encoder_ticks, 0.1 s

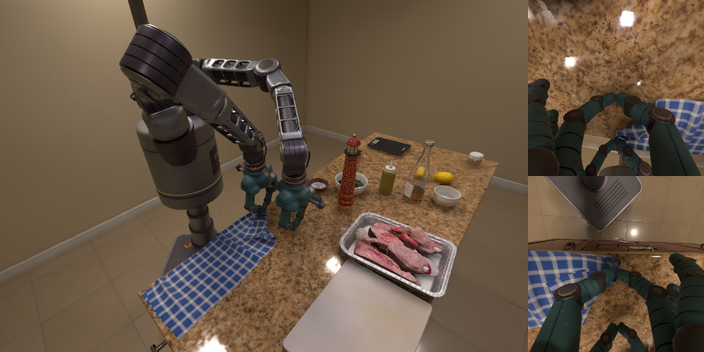R joints 62 50 39 138 -107 38 22, 404 -273 958, 5 15 -99, 66 73 14, 0, tips 0 -18 231, 37 124 232, 0 10 233, -37 135 229. L joints -22 95 46 67 -80 75 137, 538 -388 959, 2 13 -99, -65 -75 -12, 0, tips 0 14 231, 37 -144 222, 0 -11 234, -37 -145 221. Torso joints 323. Camera 466 -1155 1679, -4 84 -53, 100 1 -6
2753,2622,2492,3624,833,2486,2294,0,0,-18,231,37,124,232,0,10,233,-37,135,229,1802,3134,2577,2813,1139,2905,3605,0,0,14,231,37,-144,222,0,-11,234,-37,-145,221,323

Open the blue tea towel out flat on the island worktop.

2754,2628,2491,3625,814,2488,2307,0,0,-2,224,37,125,232,0,-13,222,-37,142,224,1803,3135,2573,2814,1137,2900,3605,0,0,12,231,37,-145,222,0,-7,234,-37,-146,221,323
